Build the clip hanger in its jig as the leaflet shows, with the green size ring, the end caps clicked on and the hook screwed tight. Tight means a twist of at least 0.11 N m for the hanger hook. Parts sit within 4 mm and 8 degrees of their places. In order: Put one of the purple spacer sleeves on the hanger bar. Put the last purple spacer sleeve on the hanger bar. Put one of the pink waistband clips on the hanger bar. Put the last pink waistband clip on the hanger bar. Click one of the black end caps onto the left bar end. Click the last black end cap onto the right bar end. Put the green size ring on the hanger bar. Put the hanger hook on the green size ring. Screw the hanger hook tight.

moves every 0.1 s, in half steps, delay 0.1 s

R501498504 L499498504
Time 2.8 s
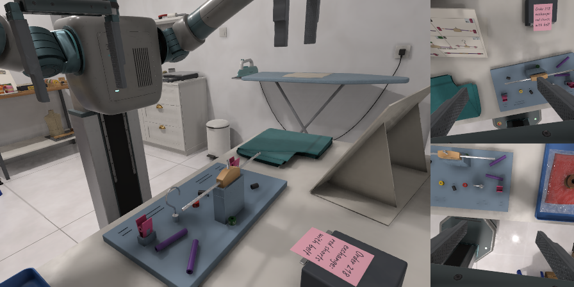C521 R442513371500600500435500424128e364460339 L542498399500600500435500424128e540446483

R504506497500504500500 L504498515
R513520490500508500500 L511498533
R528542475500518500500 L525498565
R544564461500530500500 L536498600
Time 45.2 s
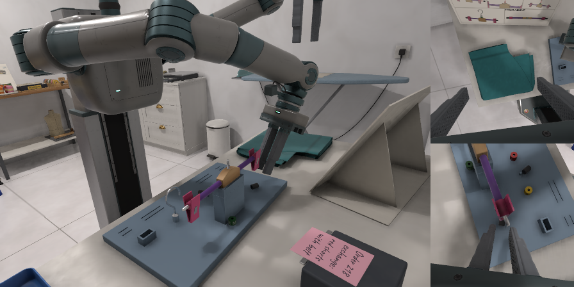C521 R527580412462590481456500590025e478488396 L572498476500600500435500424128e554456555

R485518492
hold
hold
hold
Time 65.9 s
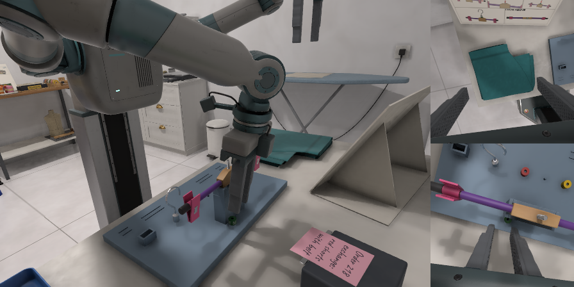C521 R508577370486599508551500586030e439476351 L572498476500600500435500424128e554456556

R494538515500516500500
R495520505500508500500
R494508503500502500500
R496502501
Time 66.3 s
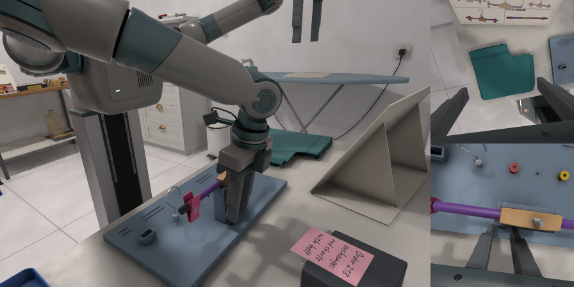C521 R507584372486598510560500580030e441480352 L572498476500600500435500424128e554456556

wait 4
R498498498
hold
hold
hold
R494512501
R492524501
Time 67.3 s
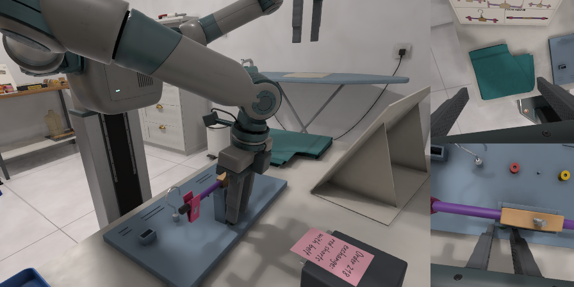C521 R507584372486598510559500580030e441480352 L572498476500600500435500424128e554456556

R492530501
R494524501
R494514503
R496506503
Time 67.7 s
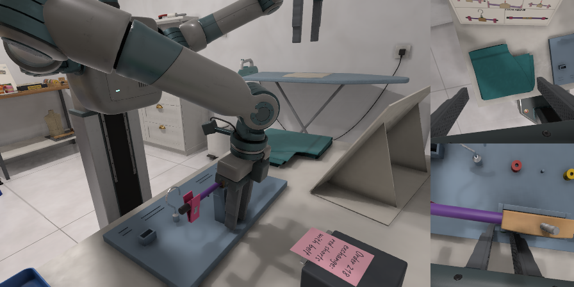C521 R506589372486598510559500580030e441483352 L572498476500600500435500424128e554456556

hold
hold
R498498500500500498470
hold
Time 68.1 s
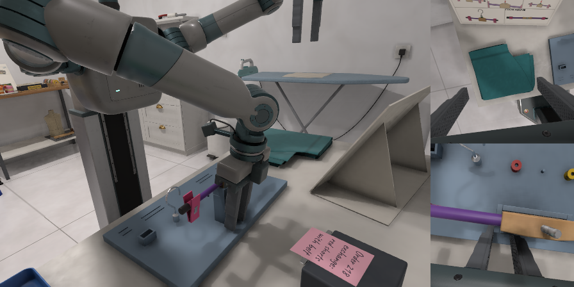C521 R506589373486598510559500580027e441483352 L572498476500600500435500424128e554456556

hold
hold
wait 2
R501482496
R507464491
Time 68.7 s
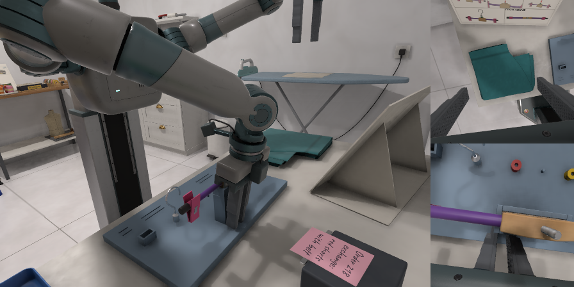C521 R506589373486599510559500580016e441483351 L572498476500600500435500424128e554456556

R510442488
R508426489
R506412489
R504400487
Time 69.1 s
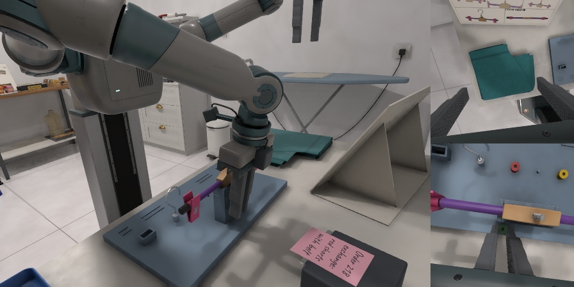C521 R508579371487599510560500580016e440479351 L572498476500600500435500424128e554456556

R504382489
R501370496e490434512
R494376513e488430514
R485396533
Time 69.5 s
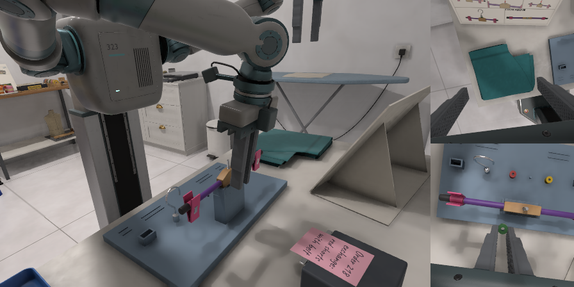C521 R509560369487599510560500580016e437469352 L572498476500600500435500424128e554456556

R478430552
R477460560
R480490554
R488512540
